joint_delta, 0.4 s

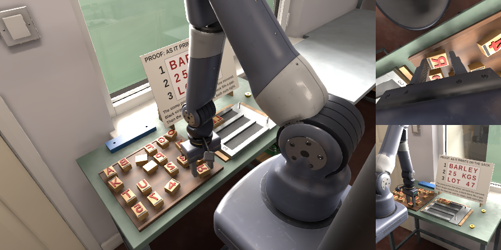R joints -8 48 122 1 11 -163, 338 40 30, 0 0 -100, 17 99 0, 49. Torso joints 507. Base. Camera -56 364 621, 63 -46 -63, -64 -77 -8

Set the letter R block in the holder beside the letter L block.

R500501500499499500482 B500500500
